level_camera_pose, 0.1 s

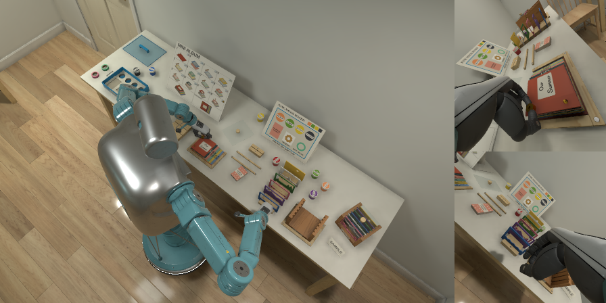R 172 1466 487, 0 100 0, 61 0 79, 11, tips 15 33 125, 22 60 126, 4 60 125. L -119 1610 985, 0 100 0, -98 0 21, 4, tips 17 -32 106, 18 -60 108, 7 -44 64. Base. Camera 2438, 1 87 49, 100 -1 0
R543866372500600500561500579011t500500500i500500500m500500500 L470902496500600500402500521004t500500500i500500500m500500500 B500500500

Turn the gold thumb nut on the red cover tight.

R543866372500600500561500579012t500499500 L470902496500600500416500554000t501494498i501507497m500499499
